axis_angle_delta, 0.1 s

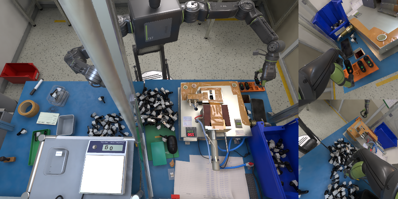R 429 -279 236, -4 -14 -99, 10 98 -15, 6, tips 15 32 125, 16 62 126, 6 44 74, -10 41 66, -22 39 60. L 489 541 83, -3 -4 -100, -97 23 2, 33, tips 16 -14 111, 16 -79 111, 7 -45 63, -10 -42 56, -22 -42 51. Base. Camera 858 -214 1014, -41 7 -91, 24 97 -3

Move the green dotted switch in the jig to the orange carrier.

right position: 0.0 0.0 0.1; rotation: 0.96 -0.29 -0.05 0.1; gripper: 0.6; thumb: 0.0 0.0 0.0; index: 0.0 0.0 0.0; middle: 0.0 0.0 0.0; ring: 0.0 0.0 -0.1; little: 0.0 0.0 0.0
left position: 0.0 0.2 -2.1; rotation: -0.06 -0.67 -0.74 0.7; gripper: 1.7; thumb: 0.0 -0.6 0.0; index: 0.1 0.7 -0.2; middle: 0.0 0.0 0.0; ring: 0.0 0.1 0.1; little: 0.0 0.0 0.0
base: 0.0 0.0 0.0
